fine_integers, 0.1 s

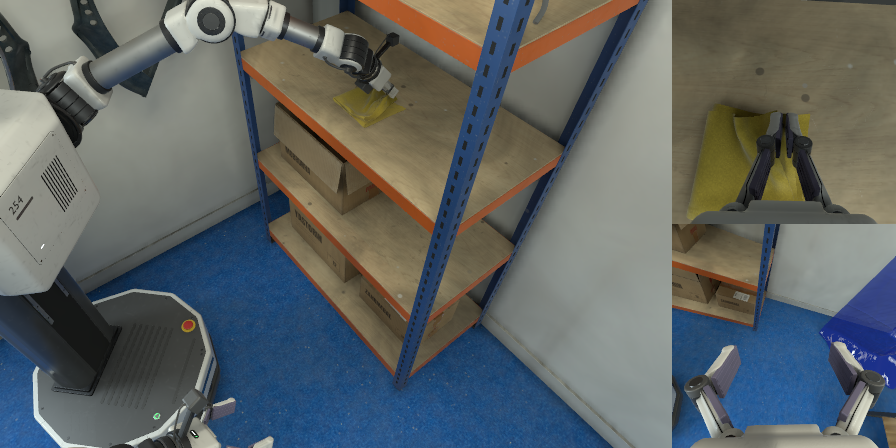R 598 -322 934, 63 57 -52, 76 -57 30, 96. L 781 542 999, 46 47 -75, 71 -70 0, 4. Camera 761 -547 1763, -7 63 -78, 99 12 1
59834,-32171,93356,-22171,-13476,-14281,9600,78066,54164,99871,-24999,-10473,-9329,393

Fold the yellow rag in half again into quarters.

59836,-32164,93351,-22167,-13483,-14295,9600,78172,54050,99781,-25002,-10469,-9351,612
